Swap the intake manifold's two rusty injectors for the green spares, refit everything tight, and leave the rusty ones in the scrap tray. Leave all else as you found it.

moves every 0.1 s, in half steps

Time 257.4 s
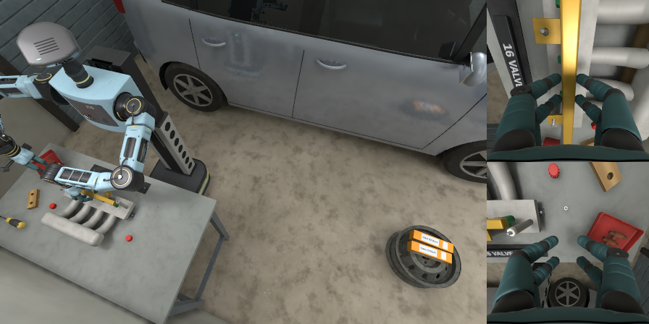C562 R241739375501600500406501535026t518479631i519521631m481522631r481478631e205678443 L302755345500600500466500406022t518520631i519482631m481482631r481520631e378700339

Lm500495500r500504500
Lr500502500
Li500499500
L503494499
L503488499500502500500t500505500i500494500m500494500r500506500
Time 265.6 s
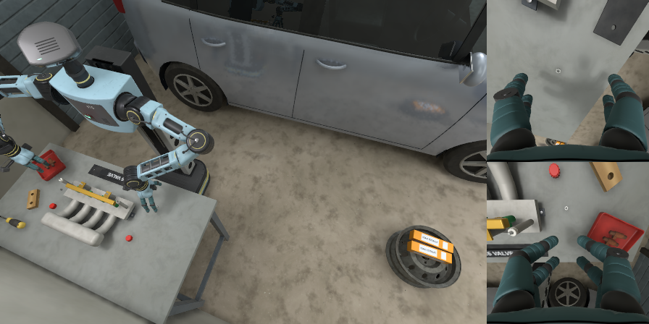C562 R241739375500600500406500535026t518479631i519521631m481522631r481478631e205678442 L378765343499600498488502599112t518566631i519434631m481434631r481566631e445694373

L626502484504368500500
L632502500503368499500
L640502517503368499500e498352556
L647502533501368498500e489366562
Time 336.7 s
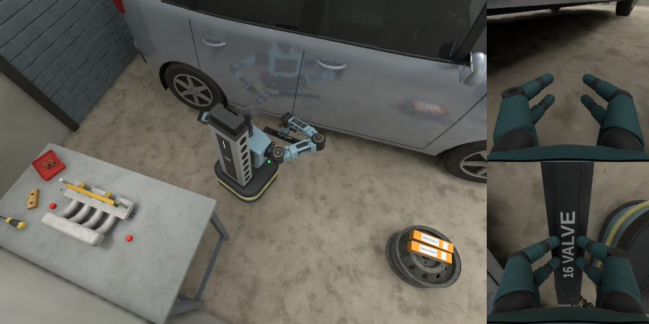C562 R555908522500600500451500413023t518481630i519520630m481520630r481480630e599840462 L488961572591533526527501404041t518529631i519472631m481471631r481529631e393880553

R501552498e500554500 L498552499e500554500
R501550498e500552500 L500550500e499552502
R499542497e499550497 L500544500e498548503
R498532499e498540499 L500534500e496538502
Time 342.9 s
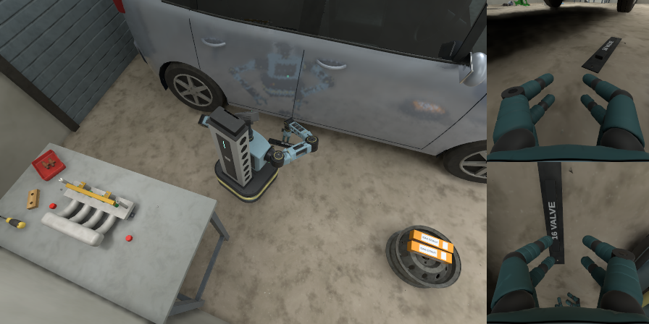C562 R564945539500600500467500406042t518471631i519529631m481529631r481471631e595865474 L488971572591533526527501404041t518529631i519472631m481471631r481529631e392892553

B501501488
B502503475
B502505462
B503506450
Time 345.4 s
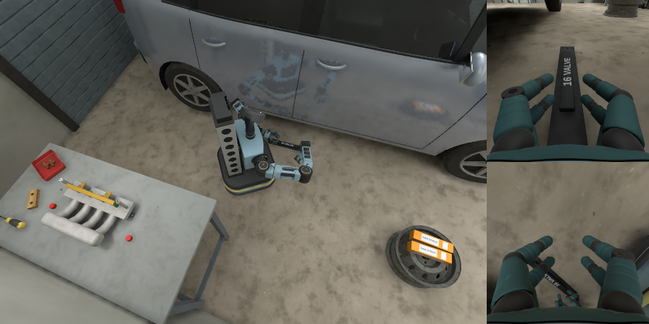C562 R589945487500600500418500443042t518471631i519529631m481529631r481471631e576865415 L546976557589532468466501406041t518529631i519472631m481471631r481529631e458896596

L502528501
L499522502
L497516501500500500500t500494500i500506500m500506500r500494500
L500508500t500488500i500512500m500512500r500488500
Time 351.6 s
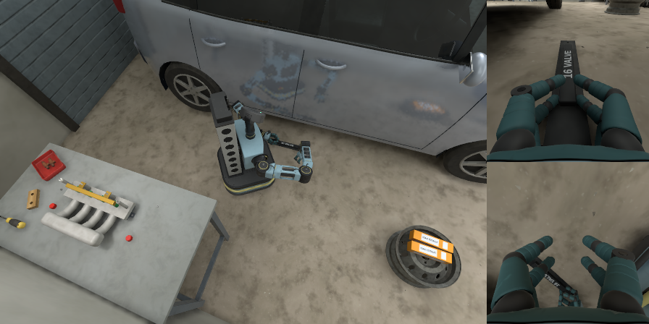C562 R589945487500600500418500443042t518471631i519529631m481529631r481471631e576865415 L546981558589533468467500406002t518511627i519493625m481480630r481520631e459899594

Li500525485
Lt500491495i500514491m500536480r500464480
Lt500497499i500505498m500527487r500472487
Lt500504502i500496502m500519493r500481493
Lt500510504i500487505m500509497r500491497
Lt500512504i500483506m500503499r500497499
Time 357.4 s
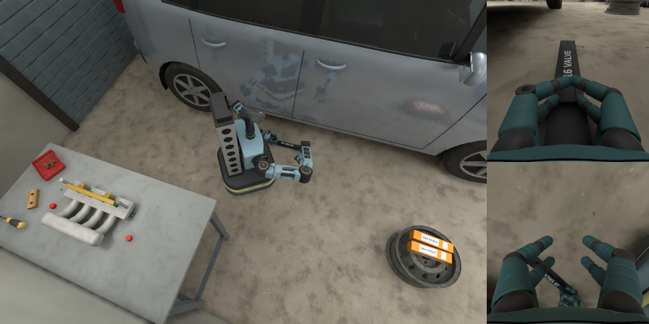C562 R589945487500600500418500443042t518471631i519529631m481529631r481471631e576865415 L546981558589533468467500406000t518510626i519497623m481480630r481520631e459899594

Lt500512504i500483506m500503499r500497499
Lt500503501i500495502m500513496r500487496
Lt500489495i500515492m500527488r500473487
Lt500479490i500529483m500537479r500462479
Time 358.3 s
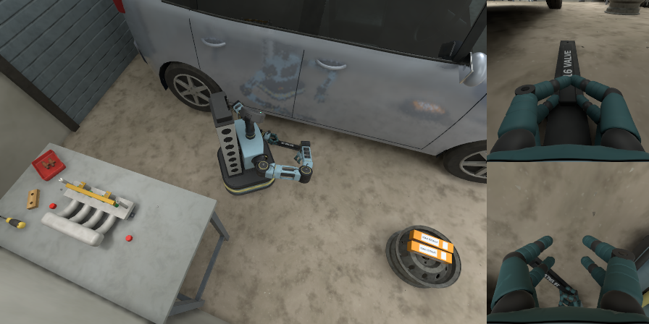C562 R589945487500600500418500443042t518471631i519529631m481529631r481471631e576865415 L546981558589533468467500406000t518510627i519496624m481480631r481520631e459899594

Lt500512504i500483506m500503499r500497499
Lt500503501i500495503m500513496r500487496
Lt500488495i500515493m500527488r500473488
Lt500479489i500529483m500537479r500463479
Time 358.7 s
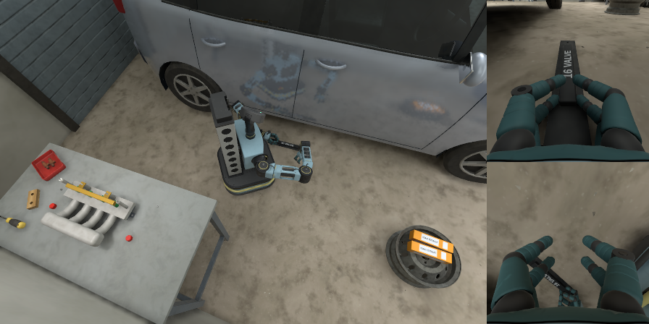C562 R589945487500600500418500443042t518471631i519529631m481529631r481471631e576865415 L546981558589533468467500406000t518510627i519494625m481480630r481520631e459899594

Lt500483491i500524485r500463479
Lt500491496i500514492m500535481r500464480
Lt500498499i500505497m500527487r500472487
Lt500504502i500496502m500518493r500481493
Lt500510504i500487505m500509497r500491497
Lt500512504i500483506m500503499r500497499
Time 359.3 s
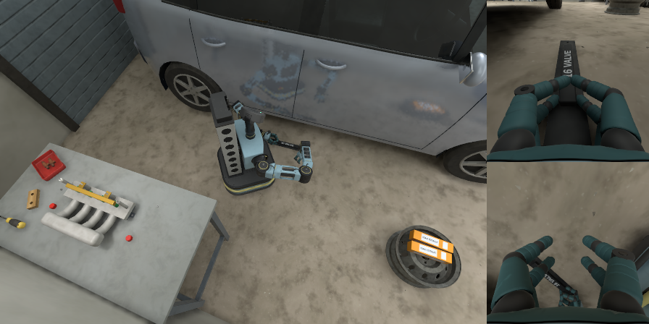C562 R589945487500600500418500443042t518471631i519529631m481529631r481471631e576865415 L546981558589533468467500406002t518512627i519494625m481479630r481520631e459899594

Lt500503501i500495502m500513496r500487496
Lt500488495i500515493m500527488r500473488
Lt500479490i500529483m500537480r500463479
Lt500483492i500524486
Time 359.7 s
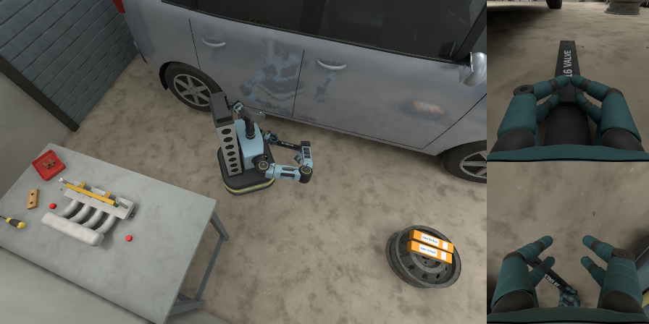C562 R589945487500600500418500443042t518471631i519529631m481529631r481471631e576865415 L546981558589533468467500406000t518508625i519497623m481480630r481520631e459899594

L501498503t500492497i500512493m500534482r500466482
L501496506500498500500t500499500i500503499m500526489r500474489
L505494518500492500500t500505502i500494503m500517494r500483494
L510494532500484500500t500511504i500486506m500507498r500493498
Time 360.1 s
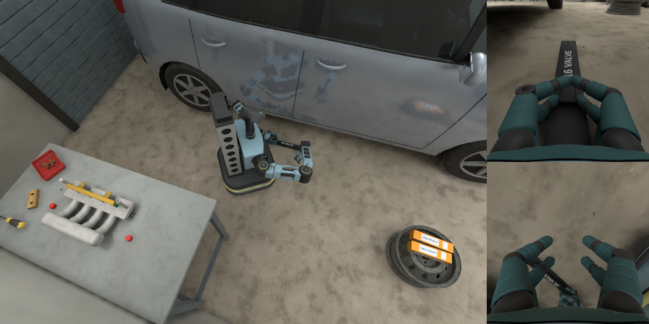C562 R589945487500600500418500443042t518471631i519529631m481529631r481471631e576865415 L547980559589533470468500405000t518510626i519496624m481480631r481520631e459899594

L515494547500476500500t500512504i500484506m500503499r500497499
L515496559500472500500t500500501i500499500m500516494r500485494
L515498566502470501500t500485494i500519490m500531486r500471486
L514498568502468501500t500478490i500529483m500538479r500464480
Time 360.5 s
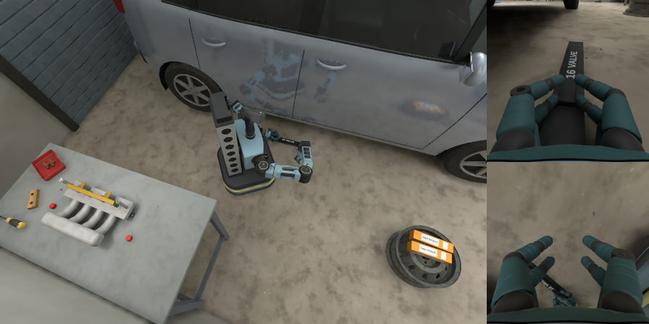C562 R589945487500600500418500443042t518471631i519529631m481529631r481471631e576865415 L549980568593533482481500402005t518513628i519491626m481479631r481519630e458899594

L511498569500466500500t500485492i500522487
L509498569501466498500t500492496i500512493m500535481r500467483
L507500571501468498500t500498499i500503499m500527488r500475489
L505500571501468498500t500505502i500494503m500518494r500485495
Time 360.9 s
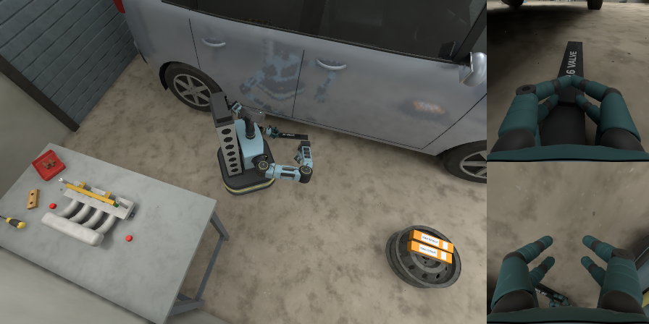C562 R589945487500600500418500443042t518471631i519529631m481529631r481471631e576865415 L551980580594533500500500400000t518509626i519498623m481479631r481519630e456900592

L505498571500468500500t500511504i500485506m500508498r500494499
L503498570500468500500t500512504i500483506m500504499r500498500
L500498571502470501500t500500499i500499500m500517494r500485495
L497498572502470501500t500485493i500519490m500531485r500471486
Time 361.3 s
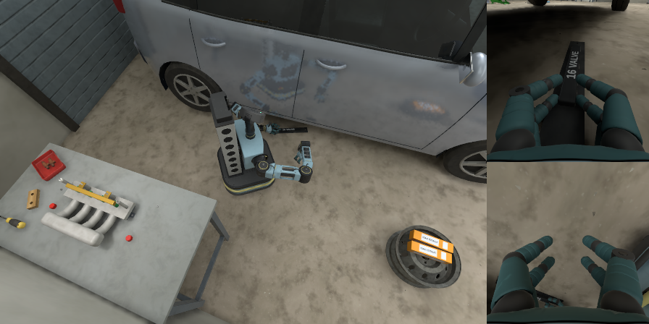C562 R589945487500600500418500443042t518471631i519529631m481529631r481471631e576865415 L551980592593533516517500402018t518519630i519485628m481478631r481520630e455901591

L496498571500468500500t500478490i500529483m500539478r500464480
L494498570500468500500t500485493i500522486m500538478
L491498570500468500500t500493497i500512493m500535481r500467483
L487498570502468501500t500499500i500504499m500527488r500475489
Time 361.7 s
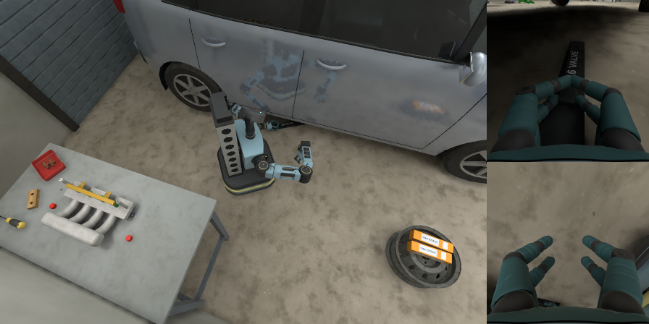C562 R589945487500600500418500443042t518471631i519529631m481529631r481471631e576865415 L550980605589533532534500406000t518508625i519498623m481479631r481519630e454902590

L485498569501466498500t500505502i500495502m500518493r500484494
L484498568501466498500t500511504i500486505m500508497r500494498
L481498568500466500500t500512504i500484506m500504499r500498500
L476498568500466500500t500500501i500499501m500517494r500485495
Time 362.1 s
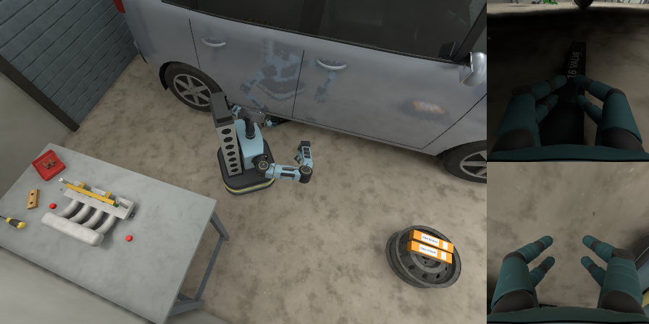C562 R589945487500600500418500443042t518471631i519529631m481529631r481471631e576865415 L547980617581533549551500414014t518518629i519487627m481478631r481520630e453903589

L473498566500466500500t500486494i500519491m500531486r500471487
L470498564502464501500t500478489i500529482m500539478r500464479
L468498562502464501500t500485492i500522486r500464480
L464498560500464500500t500492496i500512493m500536481r500467482
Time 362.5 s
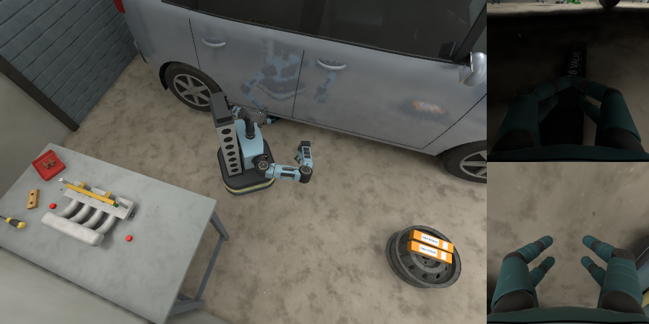C562 R589945487500600500418500443042t518471631i519529631m481529631r481471631e576865415 L542980628570533564567500426000t518508625i519498623m481479631r481519630e453904588

L459498557500462500500t500499500i500503499m500527487r500475489
L456498555500462500500t500505502i500494503m500518493r500484494
L455498552500462500500t500511504i500486505m500508497r500494498
L455496550502462501500t500511504i500483506m500505499r500498500
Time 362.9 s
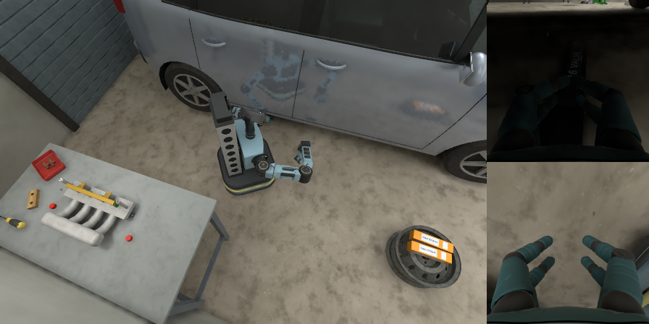C562 R589945487500600500418500443042t518471631i519529631m481529631r481471631e576865415 L534980638555533577581500442004t518513628i519493625m481478631r481519630e453906586

L456496543503464499500t500500501i500499500m500517493r500485495
L463498533503472499500t500485494i500519490m500532485r500471487
L475498522500480500500t500479489i500529483m500539478r500464480
Lt500485492i500522487
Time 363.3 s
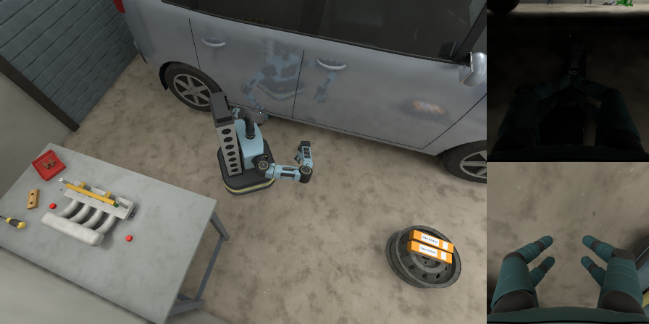C562 R589945487500600500418500443042t518471631i519529631m481529631r481471631e576865415 L527980644541533585590500456000t518508626i519498623m481479631r481519630e453907585

L495498504500494500500t500492496i500511493m500536481r500467482
Lt500499500i500503499m500527488r500475489
Lt500505502i500494503m500518493r500484494
Lt500511504i500485506m500508498r500494499
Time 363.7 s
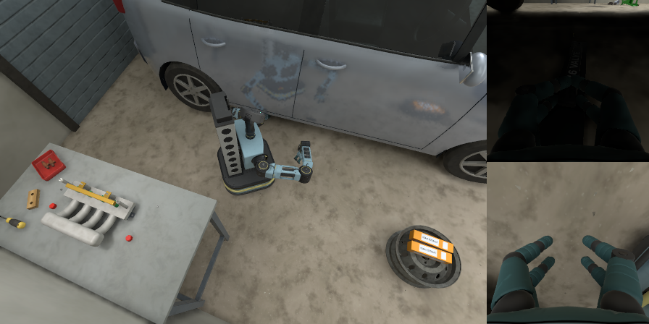C562 R589945487500600500418500443042t518471631i519529631m481529631r481471631e576865415 L526980645539533586591500459000t518510627i519497623m481479631r481519630e453907584

Lt500511504i500483507m500504499r500498500
Lt500499500i500499501m500517494r500485495
L500496500t500485494i500519490m500531486r500470486
L502494501t500479489i500529482m500538478r500463479
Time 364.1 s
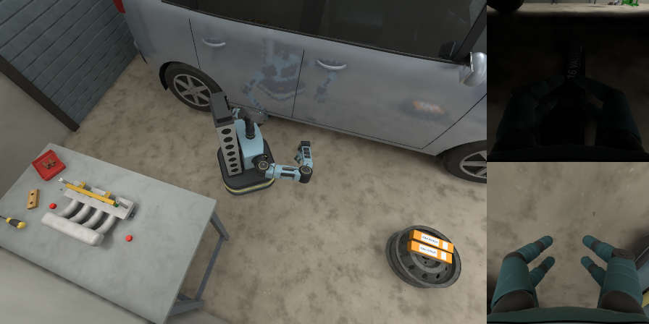C562 R589945487500600500418500443042t518471631i519529631m481529631r481471631e576865415 L527980645539533586591500459005t518512628i519491626m481479631r481520631e453907584

Lt500485492i500522486m500537479
Lt500493496i500512493m500535481r500466481
Lt500499500i500503499m500526488r500474488
Lt500505503i500495503m500517494r500483494
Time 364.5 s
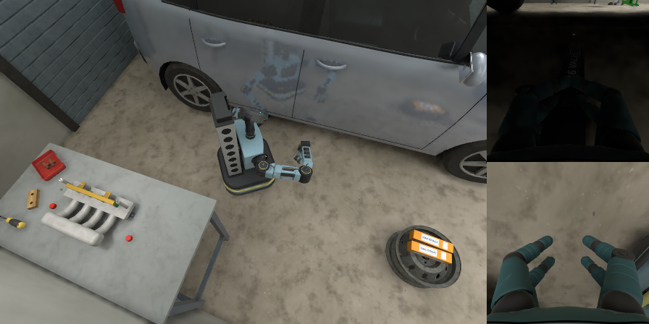C562 R589945487500600500418500443042t518471631i519529631m481529631r481471631e576865415 L527980645539533586591500459000t518509626i519497623m481480631r481520631e453907585

Lt500511504i500486506m500507498r500493498
Lt500512504i500483506m500503499r500497499
Lt500499500i500500499m500518494r500483494
Lt500485493i500520489m500532485r500469485
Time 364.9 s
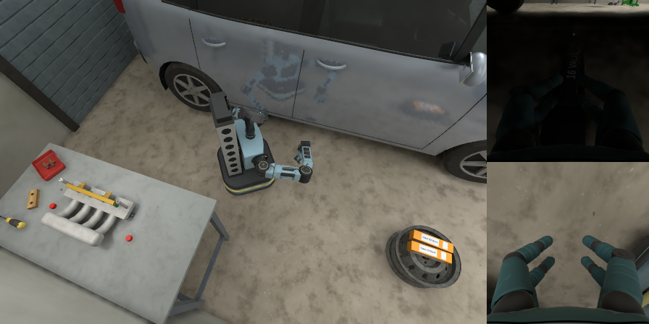C562 R589945487500600500418500443042t518471631i519529631m481529631r481471631e576865415 L527980645539533586591500459017t518518630i519485628m481479631r481521631e453907585

Lt500479490i500529483m500538479r500463479
Li500521488r500463479
Lt500493497i500511494m500533482r500466482
Lt500499500i500502500m500525489r500475489
Lt500505502i500493503m500516494r500484494
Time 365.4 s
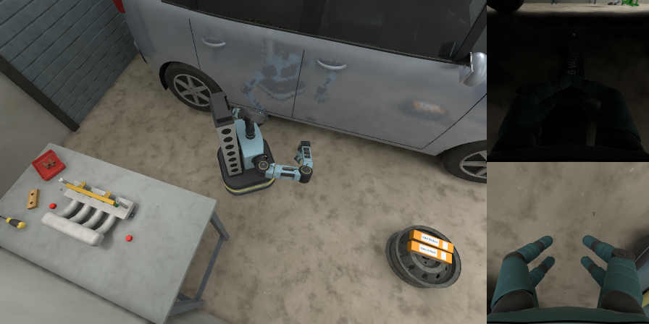C562 R589945487500600500418500443042t518471631i519529631m481529631r481471631e576865415 L527980645539533586591500459000t518509626i519497623m481480631r481520631e453907585

Lt500511504i500485506m500506498r500494498
Lt500511504i500483506m500503499r500496499
Lt500501500i500498501m500514495r500485495
Lt500486494i500518491m500529487r500471487
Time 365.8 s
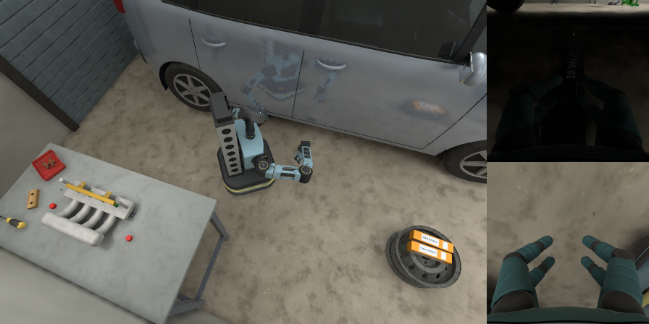C562 R589945487500600500418500443042t518471631i519529631m481529631r481471631e576865415 L527980645539533586591500459014t518517629i519486628m481479631r481521631e453907585

Lt500478489i500530482m500538479r500462479
Lt500484492i500523486m500537479r500463479
Lt500493497i500511494m500533482r500467482
Lt500499500i500502499m500525489r500475489
Lt500505502i500494503m500516494r500484494
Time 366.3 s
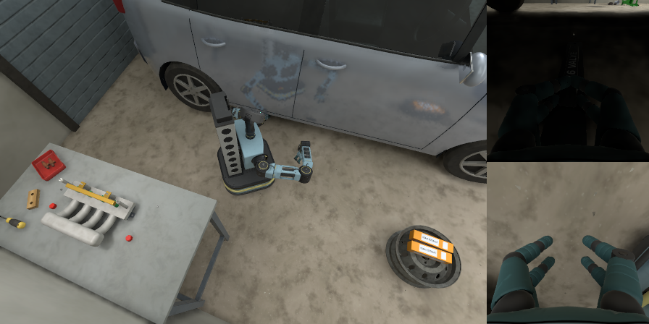C562 R589945487500600500418500443042t518471631i519529631m481529631r481471631e576865415 L527980645539533586591500459000t518509626i519497623m481480631r481520631e453907585

Lt500511504i500485506m500506498r500494498
Lt500511504i500485506m500505499r500495499
Lt500497499i500504498m500520492r500480492
Lt500483492i500523487m500534483r500466483
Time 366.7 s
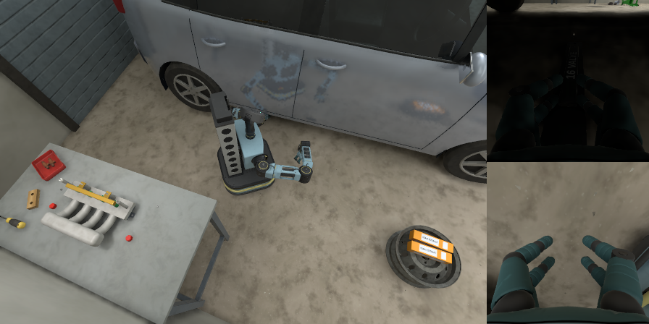C562 R589945487500600500418500443042t518471631i519529631m481529631r481471631e576865415 L527980645539533586591500459015t518518629i519486628m481479631r481521631e453907585

Lt500480490i500528483m500537479r500463479
Lt500488494i500518489
Lt500494497i500509495m500532483r500468483
Lt500500501i500501500m500523490r500477490
Lt500506503i500492504m500514495r500486495
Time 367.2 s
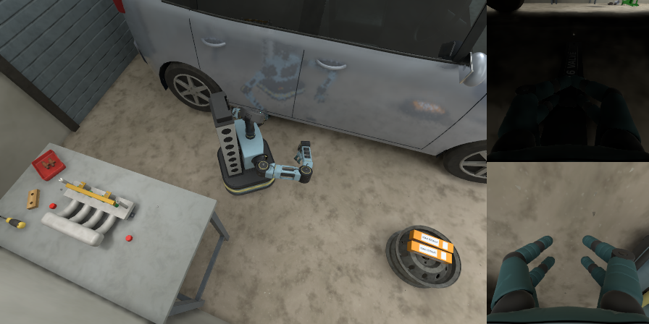C562 R589945487500600500418500443042t518471631i519529631m481529631r481471631e576865415 L527980645539533586591500459000t518510626i519497623m481480631r481520631e453907585

Lt500512505i500483507m500504499r500496499
Lm500503499r500497499
Lt500498499i500502499m500517494r500482494
Lt500483492i500523488m500531485r500468485
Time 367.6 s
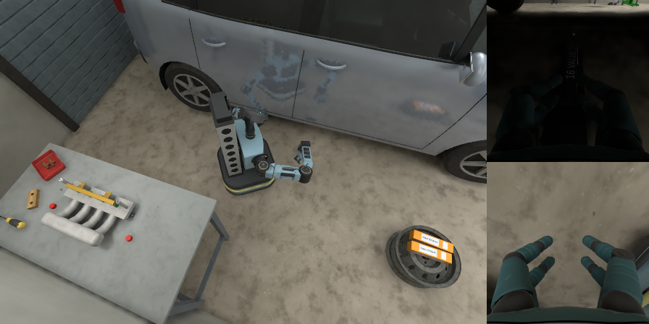C562 R589945487500600500418500443042t518471631i519529631m481529631r481471631e576865415 L527980645539533586591500459012t518516629i519487628m481479631r481520631e453907585

Lt500479489i500530482m500537479r500463479
Lt500486493i500521487
Lt500494498i500510495m500532484r500468484
Lt500500501i500501500m500524490r500477490
Lt500506502i500492503m500514495r500486495
Lt500512504i500483506m500504499r500497499
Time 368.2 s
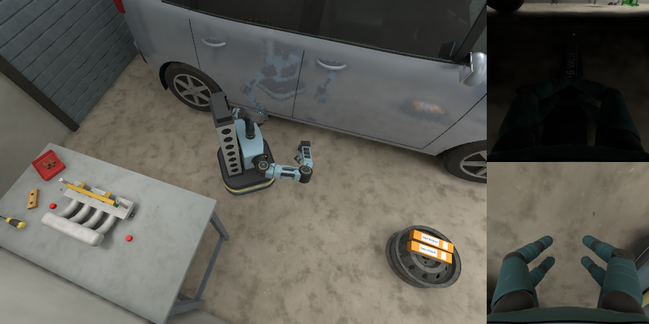C562 R589945487500600500418500443042t518471631i519529631m481529631r481471631e576865415 L527980645539533586591500459000t518510627i519496624m481479631r481520631e453907585

Lm500503499
Lt500498499i500502499m500518494r500483494
Lt500484493i500523488m500531485r500469485
Lt500479490i500530482m500537479r500463479
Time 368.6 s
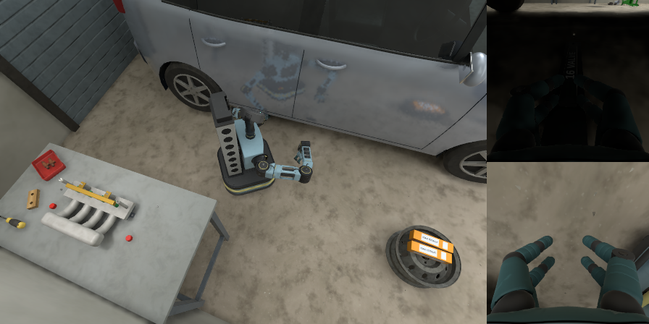C562 R589945487500600500418500443042t518471631i519529631m481529631r481471631e576865415 L527980645539533586591500459004t518512627i519492626m481480631r481520631e453907585

Lt500486493i500521487
Lt500494497i500509495m500532484r500468484
Lt500500501i500501500m500523490r500477490
Lt500506503i500492504m500514495r500486495
Lt500512504i500483506m500503499r500496499
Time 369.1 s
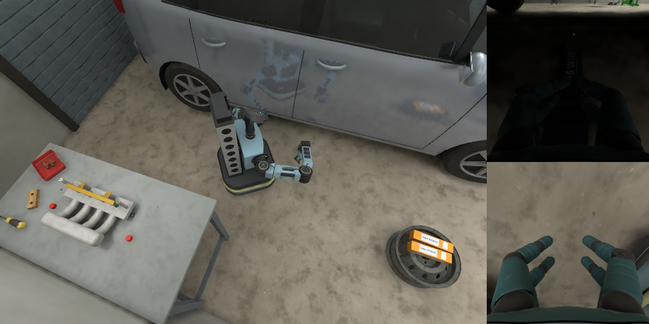C562 R589945487500600500418500443042t518471631i519529631m481529631r481471631e576865415 L527980645539533586591500459001t518512628i519494625m481480630r481521630e453907585

Lt500510503i500486505m500505499r500495499
Lt500496498i500505498m500520492r500480492
Lt500482492i500524487m500534483r500466483
Lt500479490i500528483m500537479r500463479
